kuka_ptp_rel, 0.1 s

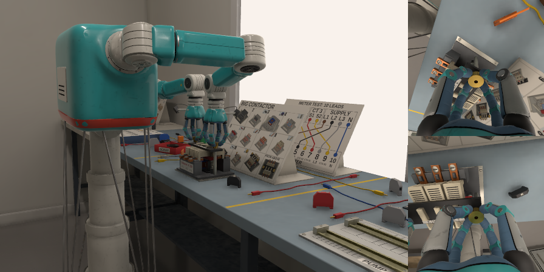R joints 85 29 -91 100 85 -72 -135, 391 -47 131, 0 0 -100, -73 -68 0, 21, tips 0 -17 122, 18 0 123, 0 18 123, -17 0 122. L joints 56 32 -60 109 -115 100 160, 382 104 131, 1 0 -100, 16 99 0, 22, tips 0 18 123, 18 0 123, 0 -18 123, -17 0 123. Torso joints 538. Base. Camera -297 -1329 381, 44 88 -15, 89 -45 0

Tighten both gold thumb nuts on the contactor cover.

R: PTP_REL {A1 0.37, A2 0.06, A3 -0.28, A4 -0.02, A5 0.52, A6 0.37, A7 11.90}
R: GRIP(6.5)
L: PTP_REL {A1 1.28, A2 0.82, A3 -1.35, A4 0.22, A5 1.19, A6 -1.40, A7 -11.13}
L: GRIP(7.2)
SET_torso({t1 -1.0})
